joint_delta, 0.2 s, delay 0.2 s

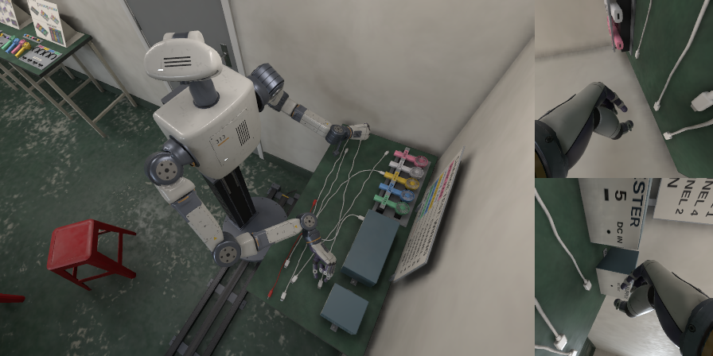R joints 39 9 -81 75 -24 -87 39, 569 -79 90, 32 -75 -57, 93 36 5, 12, tips 15 28 125, 15 66 126, 6 44 74, -10 40 66, -21 39 59. L joints -29 27 15 99 -40 -56 25, 290 626 80, -27 80 -53, -93 -35 -5, 10, tips 15 -29 124, 15 -64 126, 6 -44 74, -10 -40 66, -21 -40 59. Torso joints 859. Base. Camera 647 -280 1214, -41 30 -86, 73 68 -11

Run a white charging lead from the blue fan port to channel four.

R498493500477497514507499t501500500i500500500m500500500r500500500l500500500 L500500500500500500500499t499499500i500500500m500500500r500500500l500500499 B500500500
